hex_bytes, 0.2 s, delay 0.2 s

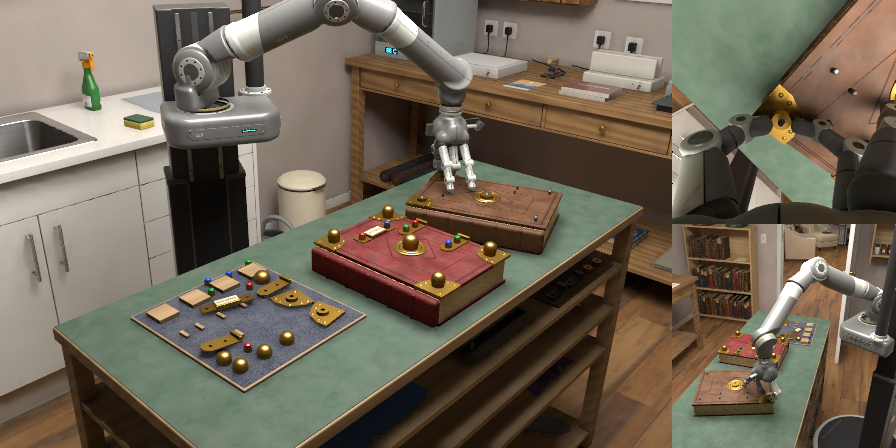R 306 676 1808, -1 100 3, 23 3 -97, 22, tips 0 -26 159, 30 123 159, 0 19 160, -30 120 160. Base. Camera 1616, 0 42 91, 100 0 0

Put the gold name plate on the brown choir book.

800800800800800800CA080080080080080B7F480080080080080D7F5800800800
